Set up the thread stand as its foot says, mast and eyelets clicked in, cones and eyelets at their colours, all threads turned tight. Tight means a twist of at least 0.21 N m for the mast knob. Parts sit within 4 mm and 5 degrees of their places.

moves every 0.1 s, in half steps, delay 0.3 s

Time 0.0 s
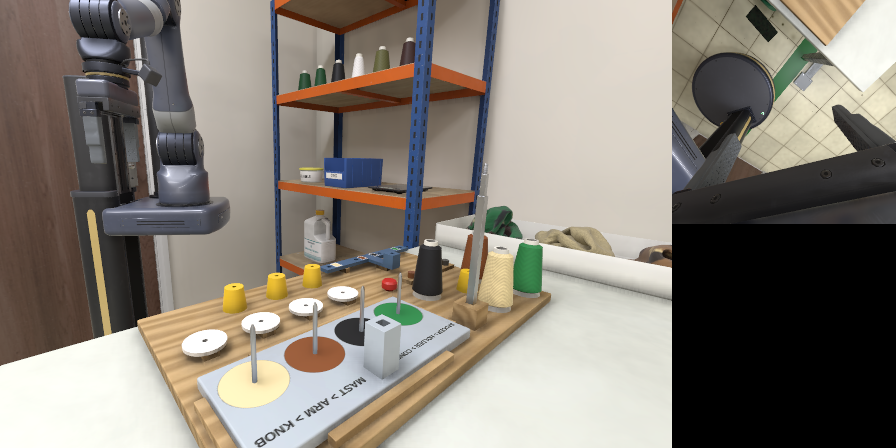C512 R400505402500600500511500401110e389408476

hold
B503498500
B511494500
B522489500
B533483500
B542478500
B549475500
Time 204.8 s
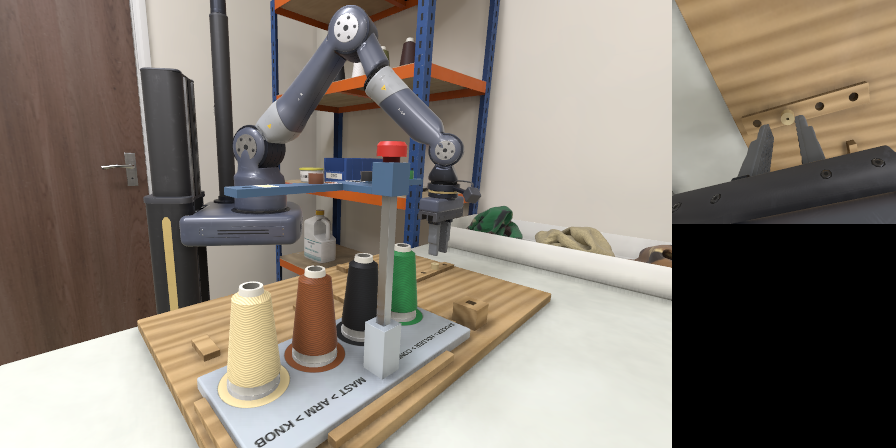C512 R561556430500600501423501436029e510433452

R498524501
R498512501
R498502501
hold
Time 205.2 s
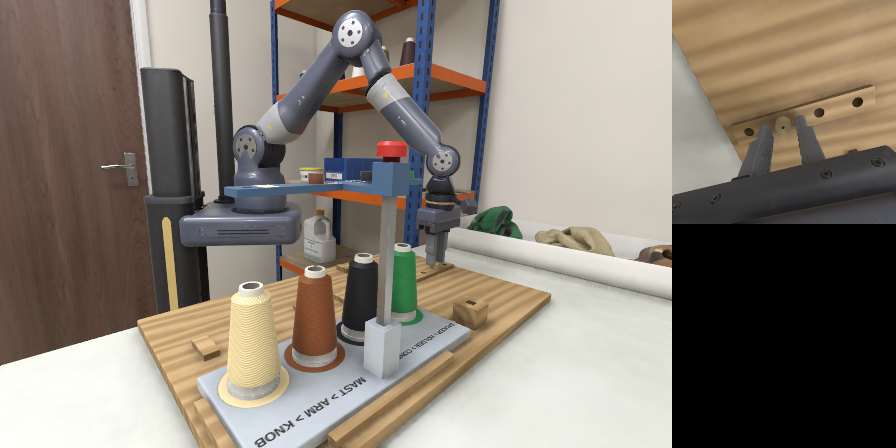C512 R560563430500600500423500436029e513437450

R498498501500500500471
hold
hold
hold
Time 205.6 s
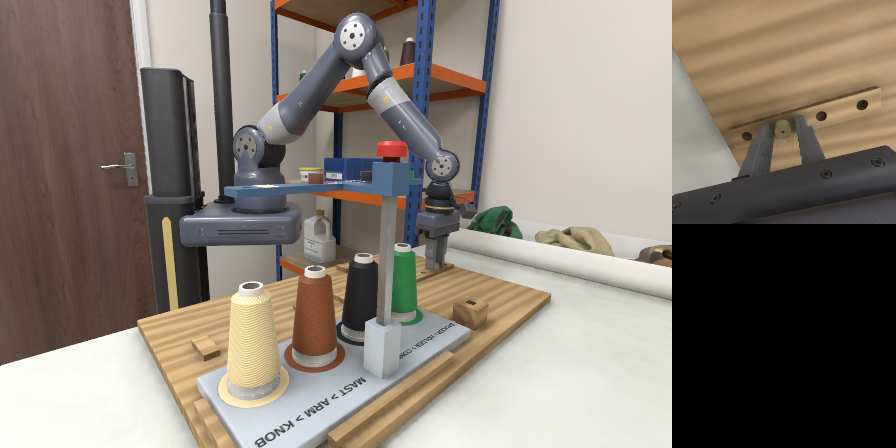C512 R560564430500600500423500436029e513437450

hold
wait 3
R500480500
R497460497
R487434488
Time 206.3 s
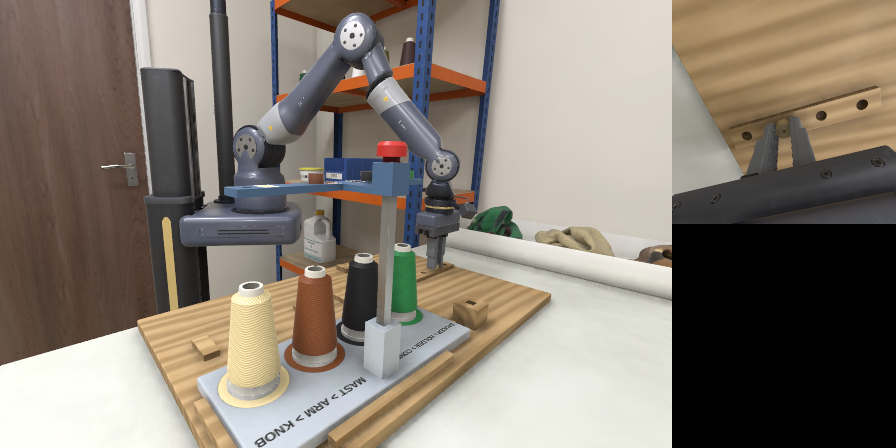C512 R560564430500600500423500436017e513437450

R474418471
R455418449
R436424428
R424434420
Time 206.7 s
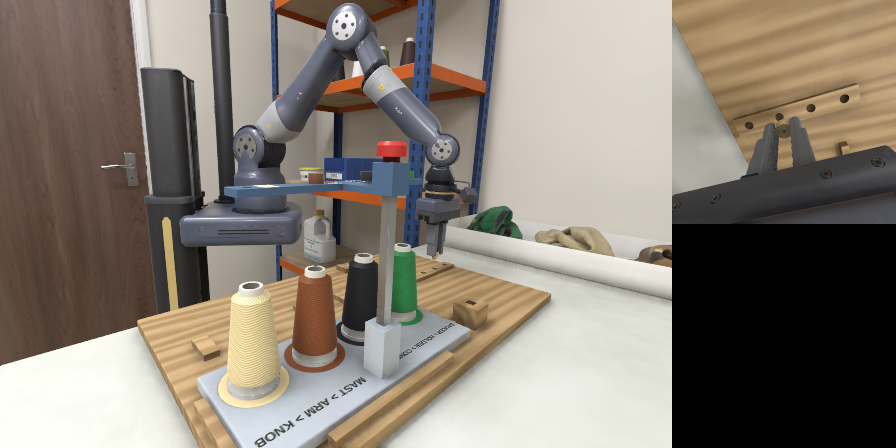C512 R557551427500600500423500436017e506430451

R421440421
R418444420
R418444420
R417444418
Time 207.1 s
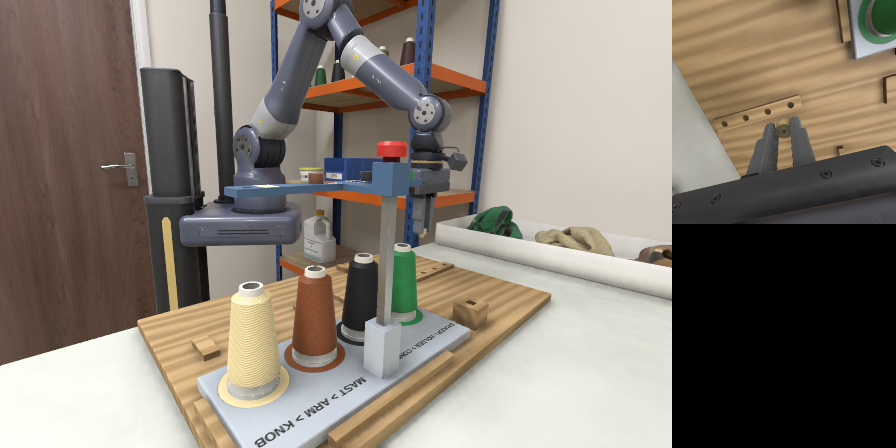C512 R542536410500600500423501436017e491421448

R418446420
R416446421
R418446420
R417446418
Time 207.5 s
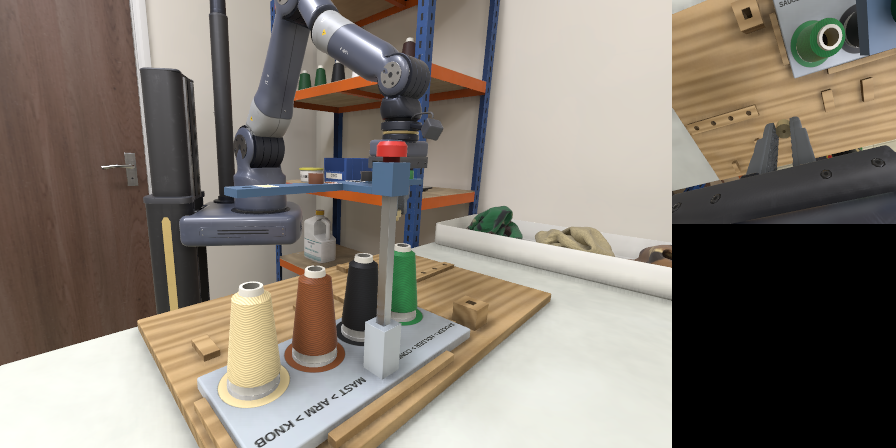C512 R524524392500600500423501436017e479417444

R418448420
R419448417
R423450416
R423452412
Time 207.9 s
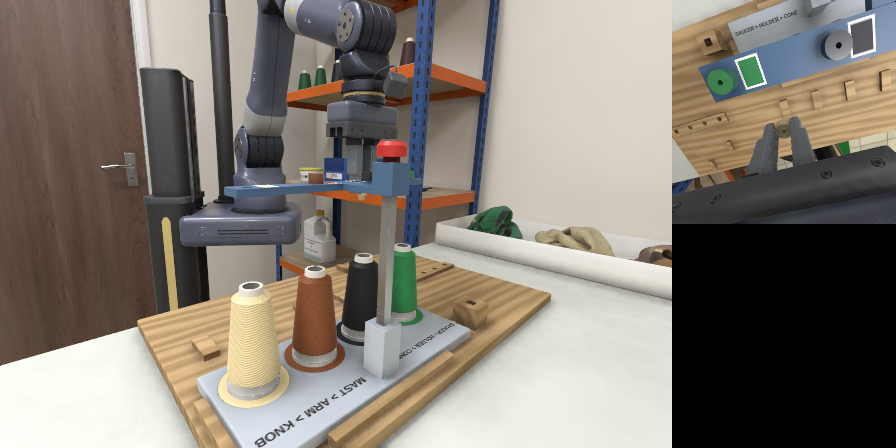C512 R506512374500600500423500436017e470415441

R427456410
R435460403
R444468399
R456488401
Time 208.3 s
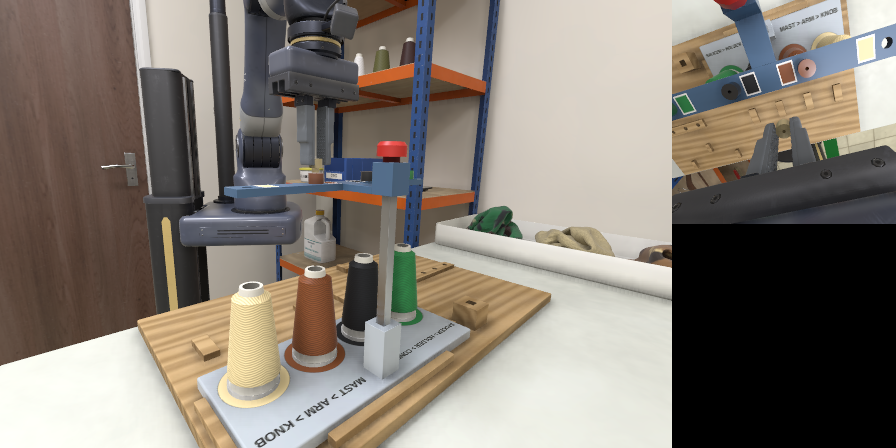C512 R489501355500600500423500436017e464419432

R466506410
R480524441
R492532473
R500522494
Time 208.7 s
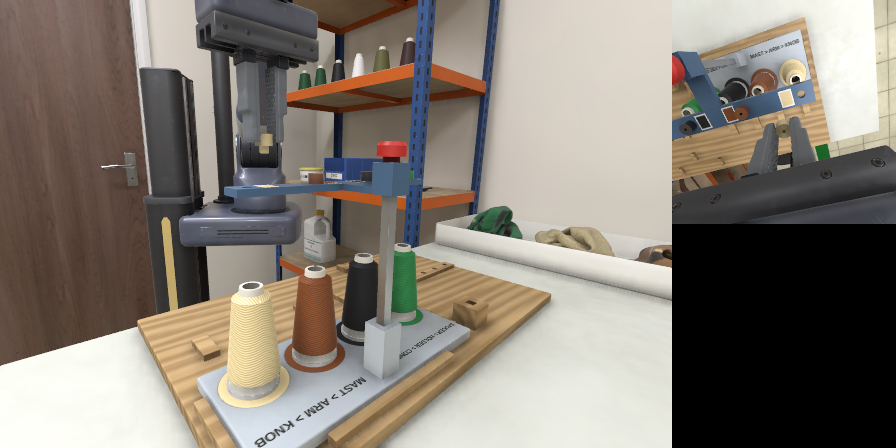C512 R478498333500600501423500436017e462431415

hold
hold
hold
hold
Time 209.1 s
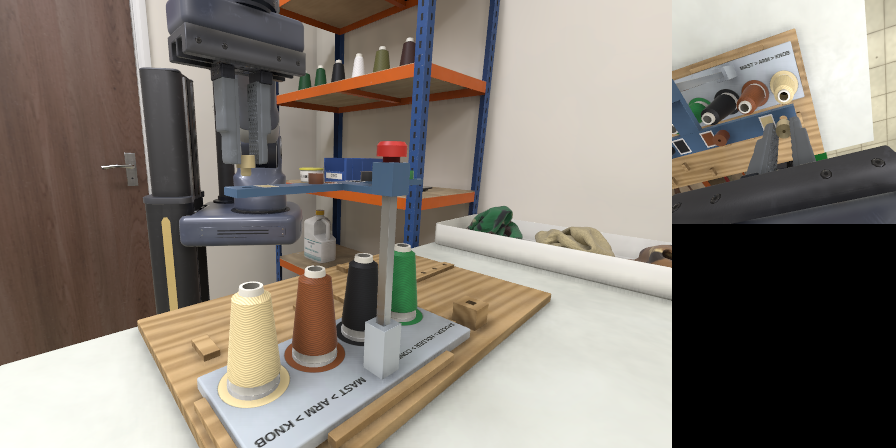C512 R477503329500600500423500436017e462435412

hold
R502498506
hold
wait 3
R500504500
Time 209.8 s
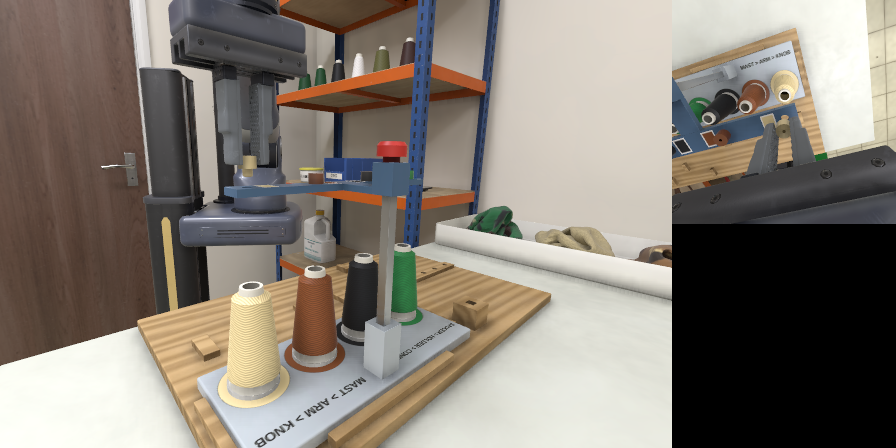C512 R477503330500600500423500436017e462434412

R498508501499500498500
R498508501
R499506503
R501508502
R501508502
R501510502
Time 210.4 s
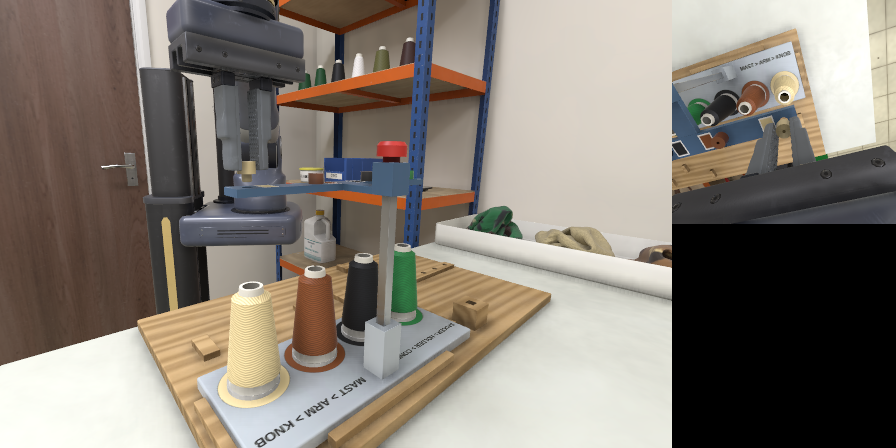C512 R477505329501600500423500436017e462435412

hold
R501502502
hold
hold
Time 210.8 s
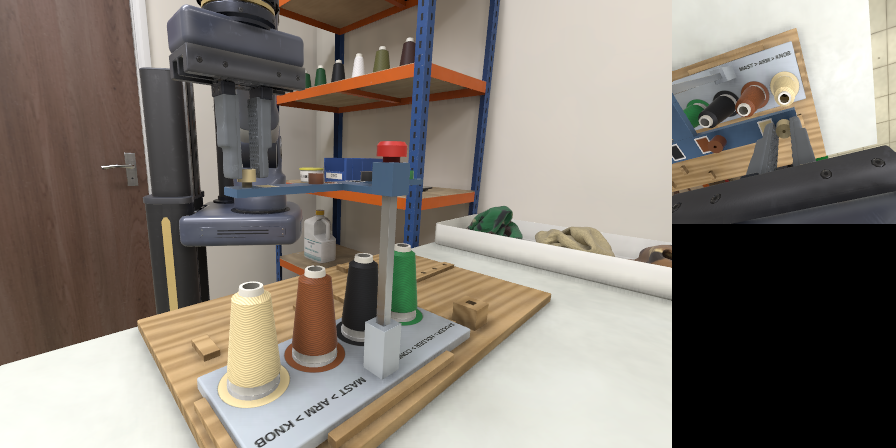C512 R477507329500600500423500436017e462435411

hold
R499504503
R501510502
R501512502
R501518502
R501524502
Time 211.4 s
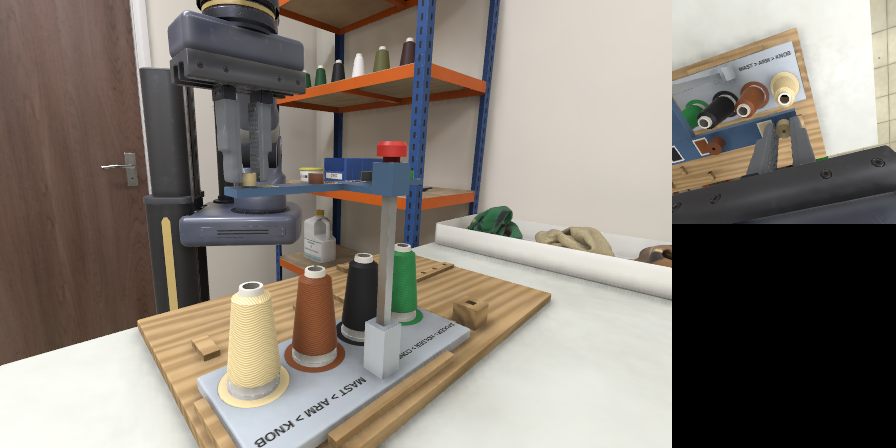C512 R477507329501600500423500436017e462435411

R501528502
hold
hold
hold
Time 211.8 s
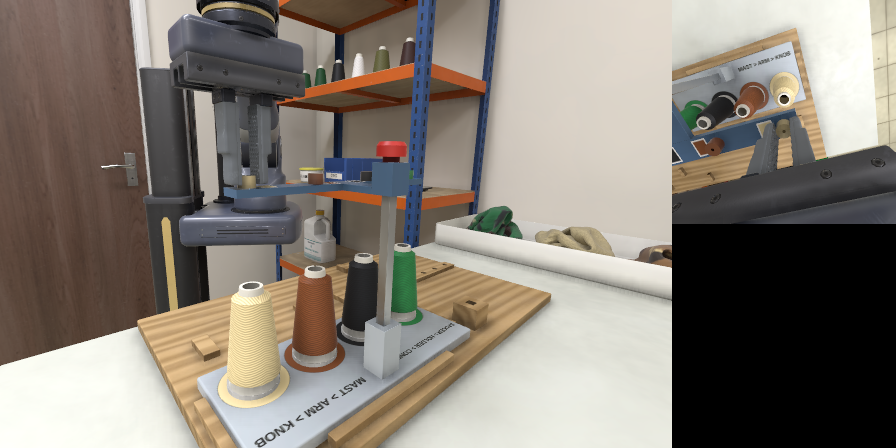C512 R477508329501600499423500436017e462435411

R501518502
R501508502
R501500502
R501496502
R501496502
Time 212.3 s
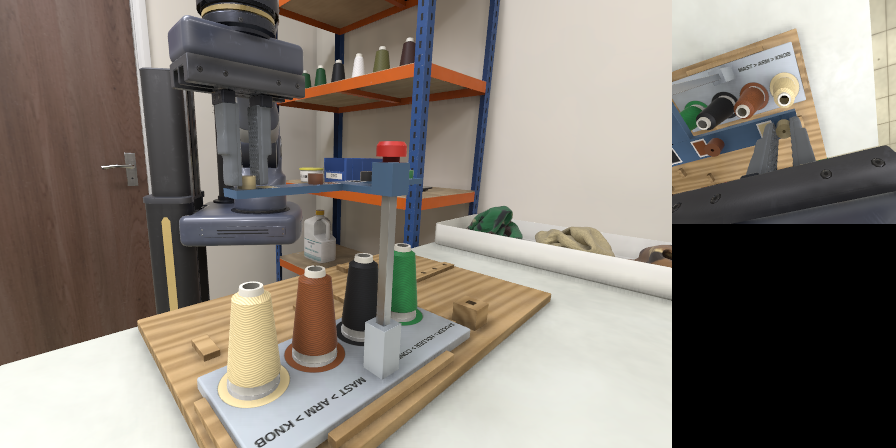C512 R477508329501600499423500436017e462435412

hold
hold
R501496502500500500512
hold
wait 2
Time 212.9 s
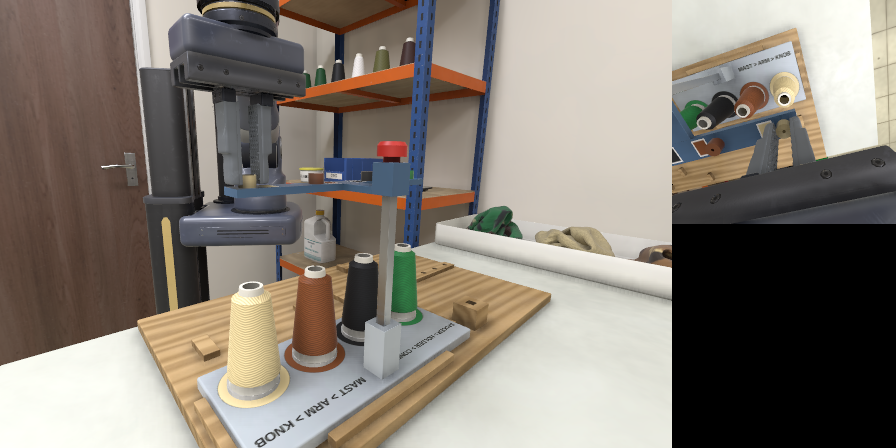C512 R477508329500600500423500436017e462435412

R499490503
R499474503
R495460508500500500531
R487458518
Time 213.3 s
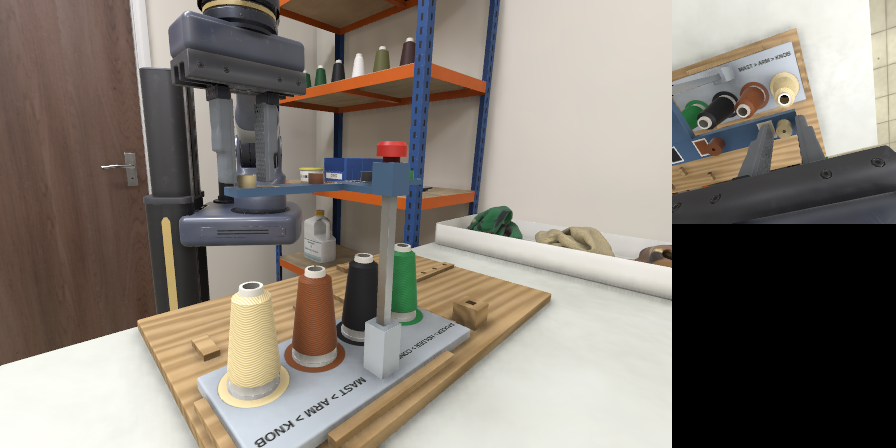C512 R477507329500600500423500436029e462435412

R471468537
R451484562
R434490581
R430492587
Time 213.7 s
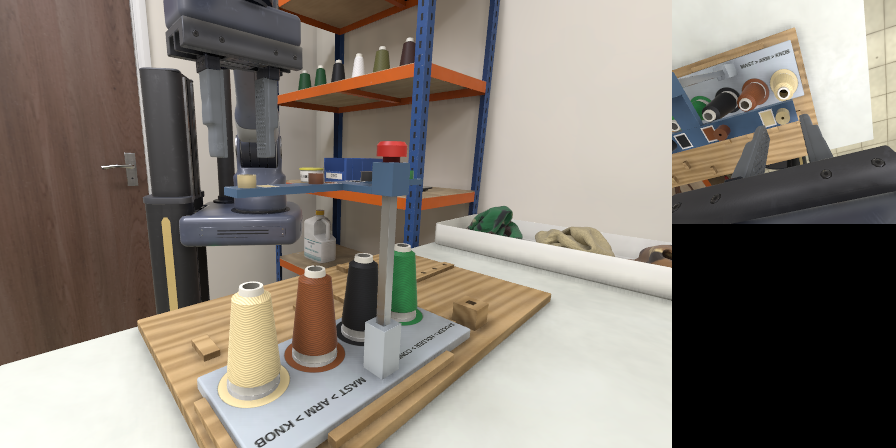C512 R475499332500600500423500436047e460430416

R439494577
R457496555
R476498533
R490498514
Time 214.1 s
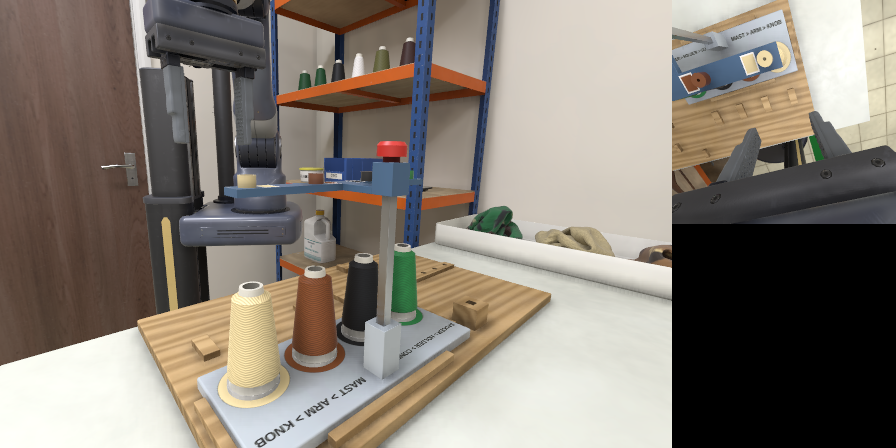C512 R461498349501600500423500436060e453417432

hold
hold
hold
hold
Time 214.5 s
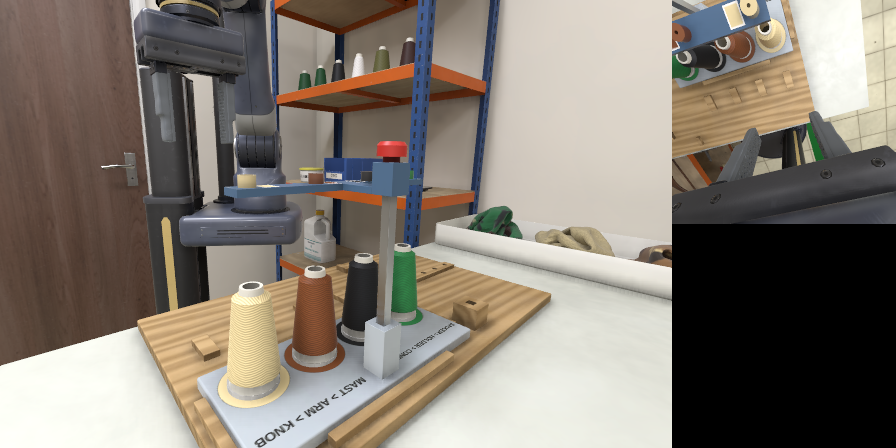C512 R457497355500600500423500436060e452415436

hold
R502500499
hold
R500500500
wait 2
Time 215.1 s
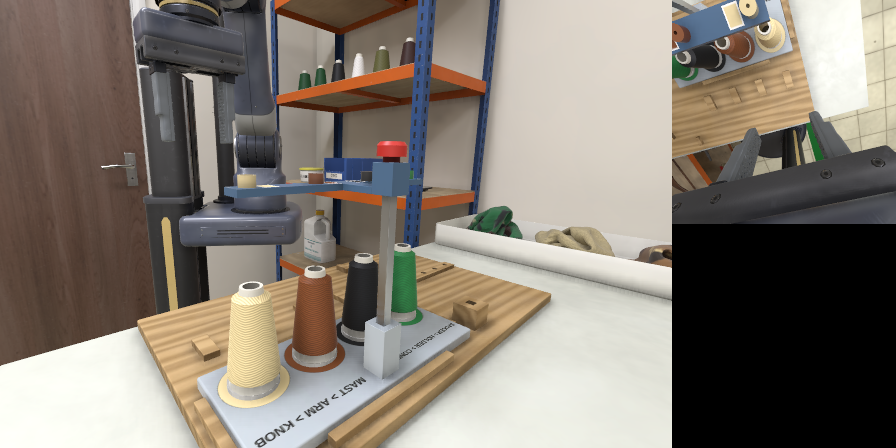C512 R457497354500600500423500436060e452416435

hold
hold
hold
hold
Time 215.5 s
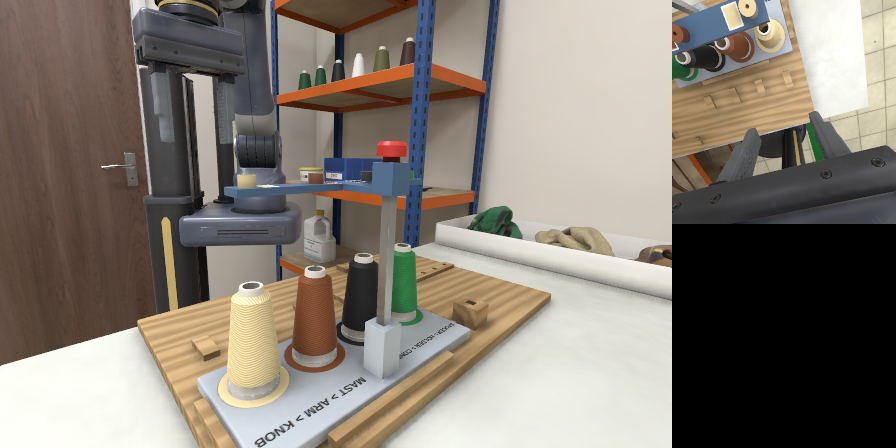C512 R457497354500600500423500436060e452416435

hold
hold
hold
